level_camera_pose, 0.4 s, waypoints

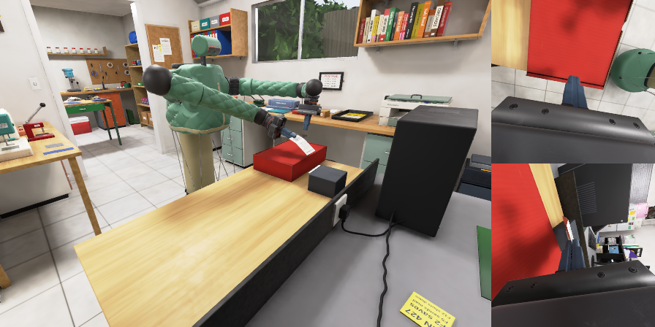R 214 300 1014, 69 35 -63, 26 -94 -23, 0. L 315 302 1182, -17 97 -17, -72 0 69, 0. Base. Camera 468, -1 39 92, 100 2 0
R554575503569535437526406477000 L579576546483597483428500569000 B500500500

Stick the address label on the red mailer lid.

R550578516570530436523405480000
